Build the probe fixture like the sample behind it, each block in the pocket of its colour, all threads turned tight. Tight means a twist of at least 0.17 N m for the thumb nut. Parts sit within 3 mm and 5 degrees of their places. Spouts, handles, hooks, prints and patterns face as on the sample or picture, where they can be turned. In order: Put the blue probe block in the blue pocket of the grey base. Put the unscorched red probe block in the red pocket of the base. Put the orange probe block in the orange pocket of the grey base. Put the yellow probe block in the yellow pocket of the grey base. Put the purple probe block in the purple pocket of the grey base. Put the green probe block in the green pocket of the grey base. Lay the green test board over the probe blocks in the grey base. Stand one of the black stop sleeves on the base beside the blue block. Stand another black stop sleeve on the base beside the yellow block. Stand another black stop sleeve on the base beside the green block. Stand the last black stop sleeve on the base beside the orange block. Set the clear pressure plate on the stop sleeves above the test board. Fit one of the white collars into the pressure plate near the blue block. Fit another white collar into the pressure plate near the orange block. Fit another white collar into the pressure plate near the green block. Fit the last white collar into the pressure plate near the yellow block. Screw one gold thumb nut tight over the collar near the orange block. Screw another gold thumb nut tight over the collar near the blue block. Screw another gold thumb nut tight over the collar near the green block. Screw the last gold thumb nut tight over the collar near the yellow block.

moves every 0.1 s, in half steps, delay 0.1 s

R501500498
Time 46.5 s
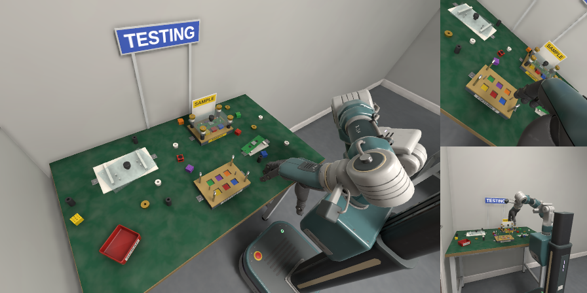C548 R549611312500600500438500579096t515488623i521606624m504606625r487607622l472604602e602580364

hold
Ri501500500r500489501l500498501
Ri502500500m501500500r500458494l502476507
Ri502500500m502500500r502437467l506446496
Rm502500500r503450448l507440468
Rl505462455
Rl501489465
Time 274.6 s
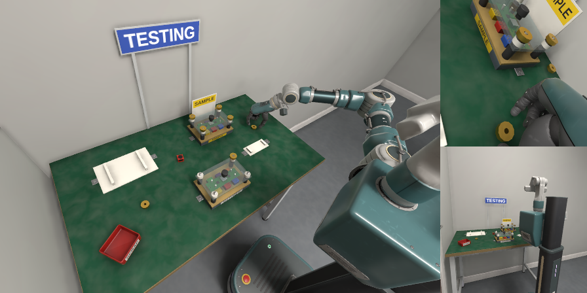C548 R561665433501600499403501522026t515518624i515575625m506543574r490540566l478539559e663603407

hold
hold
hold
R499506497t500505500i500495500
R499512497499500497500
R499510497i500495500
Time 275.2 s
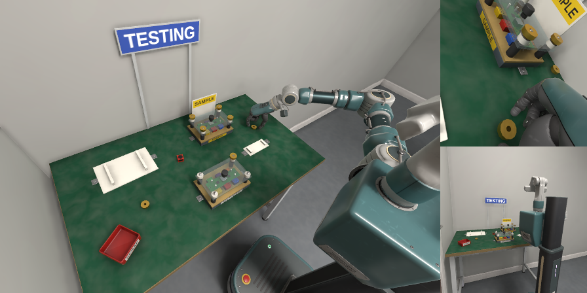C548 R562666434500600500402500520025t515519624i515574625m506543574r490540566l478539559e663603407

R499504497t500504500i500495500
R501500498t500504500i500495500
Rt500504500i500494500
Rt500504500i500494500
Rt500504500i500493500
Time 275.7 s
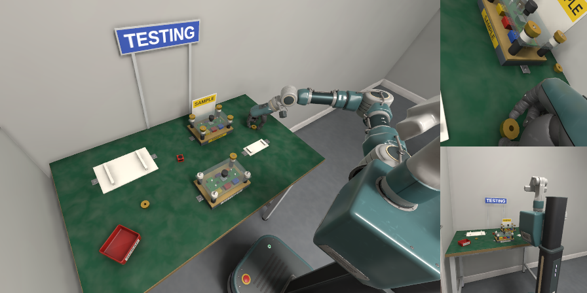C548 R561667434501600499402501520015t515526624i515567626m507543574r490540566l478539559e662603408

Rt500500499i500496499
Rt500506498i501491497r500500499
Rt501513496i502485495m500500497r500500497l501500497
R500498496500498500500t502518495i503482494
R499482493500488500500m500500497r500500497
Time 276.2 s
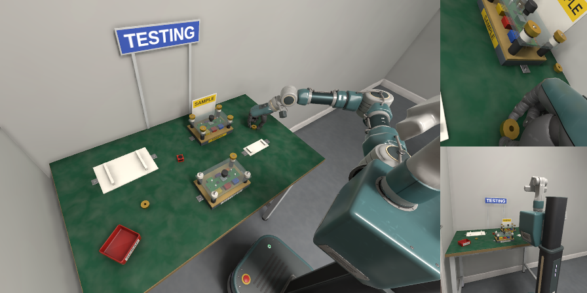C548 R561668434501600499402501520012t515527624i515564625m507543573r490540565l479539559e662603408

R497464485500476500500m500500497r500500497l501500498
R490450465500468500500m500500497r500500497l501500498
R485446441500466500500t501517495m500500497r500500497l500500498
R480450425500466500500m500500497r500500497l500500498
R478454417500466500500
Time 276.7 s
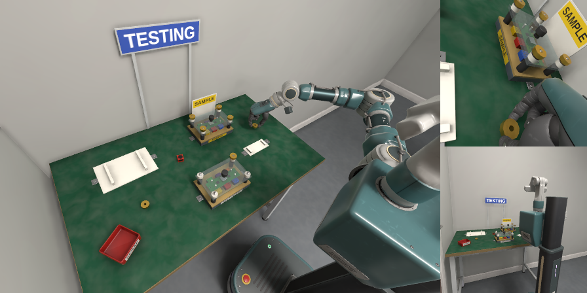C548 R560660428501600499400501500011t515528624i515563625m507544568r490540560l479539555e662602408

R476462411500468500500m500500497r500501498l500501498
R477468407500468500500
R477472407498468499500
R477474407497466501500m500501498r499501499l500501499
R477476407497466501500e466488511
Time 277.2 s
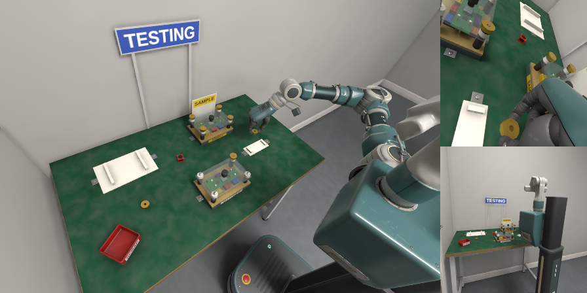C548 R554650406501600500404501472011t515528624i515563625m507544564r490541558l479540552e657601410

R477476407500466500500
R477476407500468500500r500501499l500501499
R477478407500468500500
R477478407500468500500
R477478407500466500500
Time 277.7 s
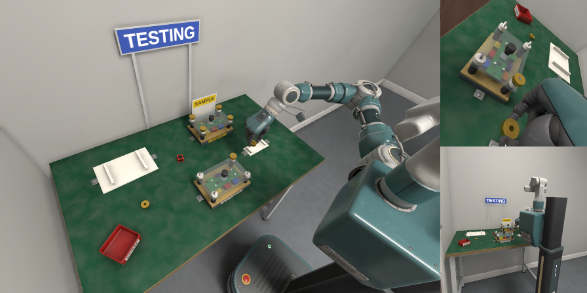C548 R549645383501600500416501445011t515528624i515564625m507545563r490542556l478542551e646598413

R478480405498466499500
R477484407498468499500e427486507
R477488409499468502500e431486505
R482494419499468502500
R488508440500472500500
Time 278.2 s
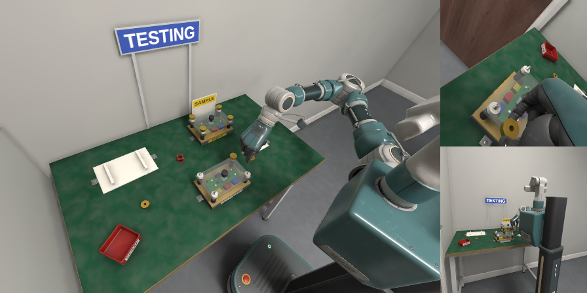C548 R543640363502600500433501426011t515528624i515564625m507545563r490542556l478542551e628595415

R492518466500480500500
R497516485
hold
hold
R499500497500500500500
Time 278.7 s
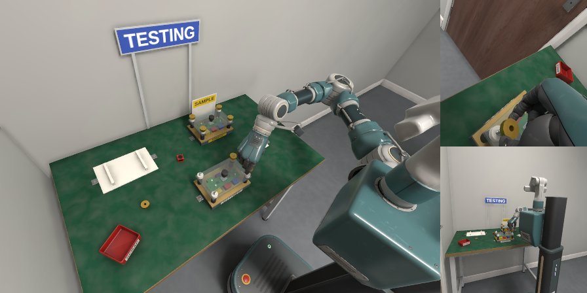C548 R541643352501600500447501415011t515528624i515564625m507545563r490542556l478542551e620596415

hold
R499502497
R502506497499500502500
R502508497
R502508497
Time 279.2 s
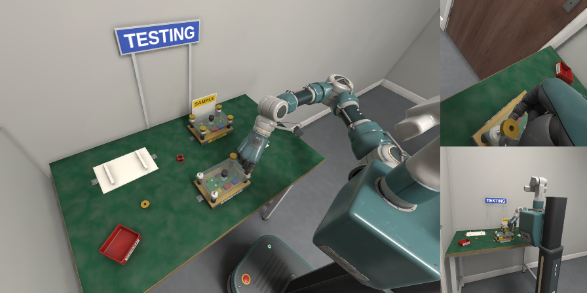C548 R541644352501600499447500415011t515528624i515564625m507545563r490542556l478542551e620597415

R499506497
R499508497
R499508497
R499510497
R499510497
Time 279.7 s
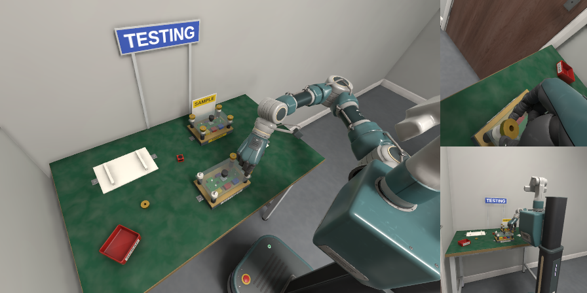C548 R541646352501600499447500415011t515528624i515563625m507545563r490542556l478542551e620598416

R499510497
R499508497t500517496r500501500
hold
R499500497
hold
R499500497
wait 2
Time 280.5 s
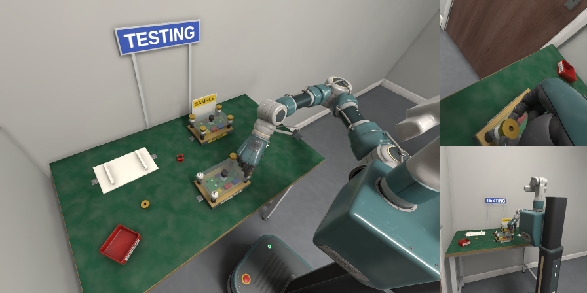C548 R541647352501600499447500415011t516528624i515563625m507545563r490543556l478542551e620599416

hold
R501500503t499513496i502488496
R503498511501500498500t500504499i501496499
R499498527t500499500i500500499
R494498540t500497501i500499500
R500500546t500495500i500497499
R511500538t500496500i501496499
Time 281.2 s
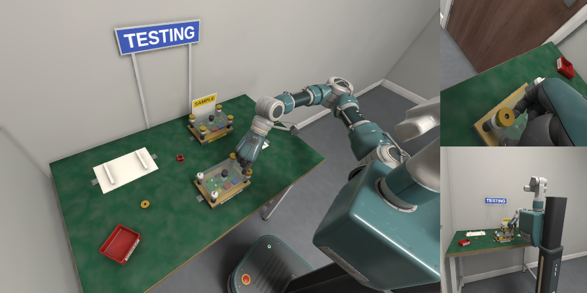C548 R540647357501600499447500415016t516527624i514571626m507545563r490543556l478542551e622599416

R520500521t500494500i501500499m500500502r500499501l500499501
R526500503t500496500m500499506r500498504l501497503
R527500485500498500500t500498500i501504500l500499504
R527502472i501504500m499500506r500499507l501498504
R520502456i501507501l501499505
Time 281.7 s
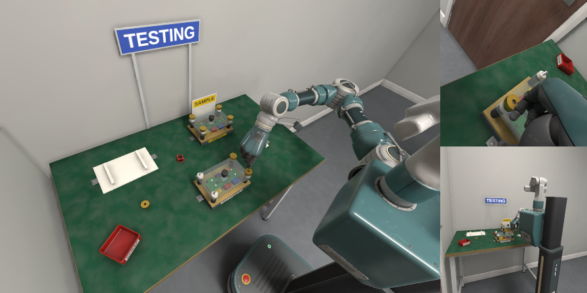C548 R545647361501600499447500415018t515522624i515565624m507544568r490541560l478540554e629600416

R509502452i500511502m500501503r500500504
R489502457i499514503m500500502r500500502l500500503e477492501
R477502471i498514502m500500502
R471500491i498508501m500499502r500500501
R473498508i499499500
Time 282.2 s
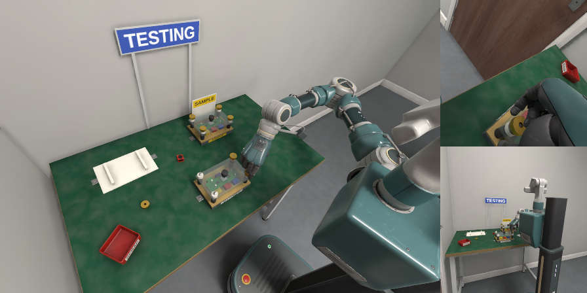C548 R545647353501600499448500415024t515522624i515577626m506544573r490540565l479539559e625599416

R477500524500498500500i500495499m500500501
R484500532i500494499
R494500536
R505500532i501494500
R519500520i501494500
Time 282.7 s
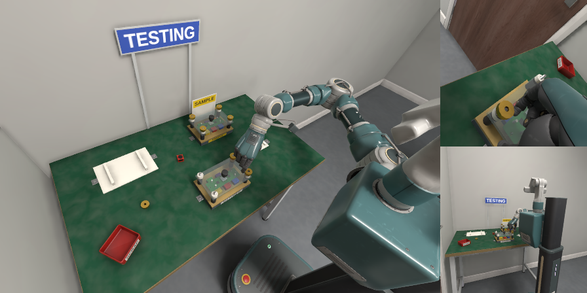C548 R540647360501600499449500414023t515522624i514575625m506544574r490541566l479539559e623600416

R528500504i501494500
R530500487e525494500
R528502470i501498500
R519502458i500502500
R508504454i500506501
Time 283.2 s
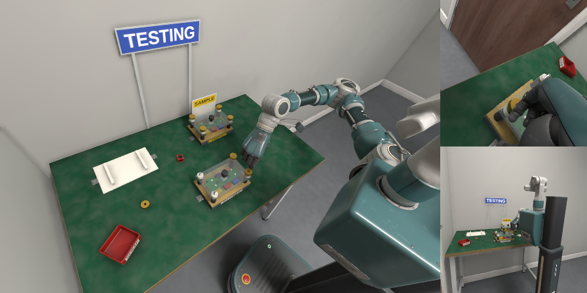C548 R547647359501600499448500414016t515522624i516562624m506544574r490541566l479539559e629600416

R490502460i499511502
R478502469502498501500i498513502
R470502488i498511501
R468500507i498508500
R476500523i500501500
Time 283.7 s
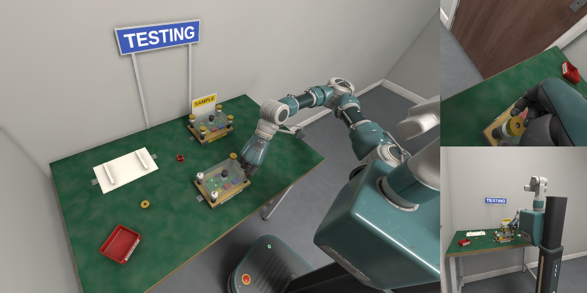C548 R543647353501600500450500414022t515522624i515574626m506544574r490541566l479539559e623600416

R484498532500500500500i500497500
R495500534i500495500
R505500532i500493499
R518500521i501493499
R527500506i501494499
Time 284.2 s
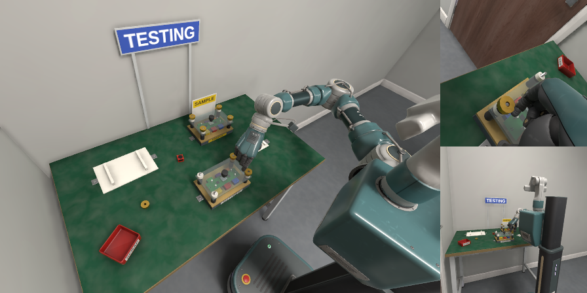C548 R541647361501600500450500414022t515522624i514573625m506544574r490541566l479539559e624601416

R529500484
R527500469i501498500
R519500458i500502501
R508502454500498500500i500507502
R491502458i499511503
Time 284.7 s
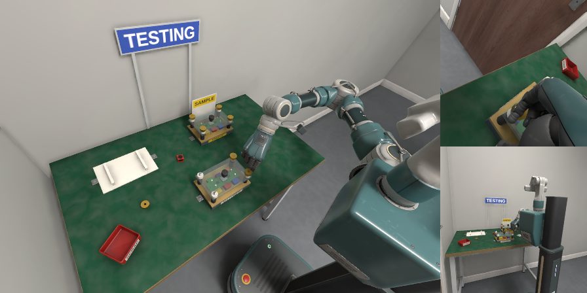C548 R547647359501600500449500414016t515522624i516561623m506544574r490541566l479539559e629601416

R478502469i498514503
R469500490i498511501
R470500508500500500500
R475500527i500501500
R482500540i500497499
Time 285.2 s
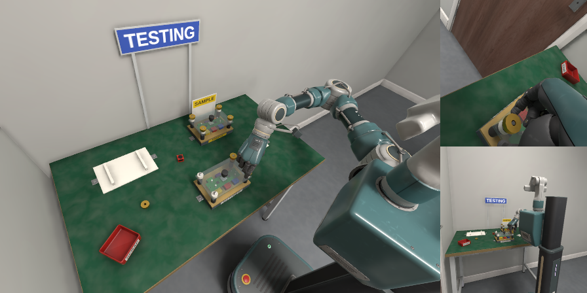C548 R542648354501600499450500413023t515522624i515576626m506544574r490541566l479539559e622602416

R497500542i500494499
R514500533i500493499
R528500511500498500500i501494500
R534500489i501495500
R531500465
